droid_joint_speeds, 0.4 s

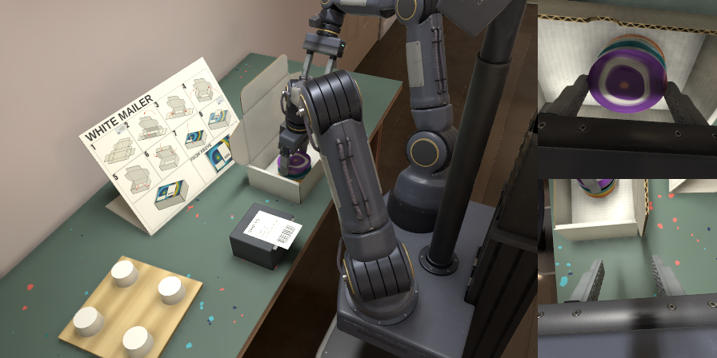R joints 11 19 -20 76 21 92 62, 448 -340 160, 3 59 -81, 100 -5 0, 57. L joints -53 41 -8 93 -18 55 53, 400 -96 53, 15 0 -99, 6 100 1, 92. Torso joints 357. Base. Camera -66 727 872, 41 -61 -68, -87 -49 -9

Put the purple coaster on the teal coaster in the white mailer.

[0.00, 0.00, 0.00, 0.00, 0.00, 0.00, 0.00, 0.48, 0.01, 0.05, -0.01, 0.04, -0.01, -0.09, 0.02, 0.26, 0.000, 0.000, 0.000, 0.000]
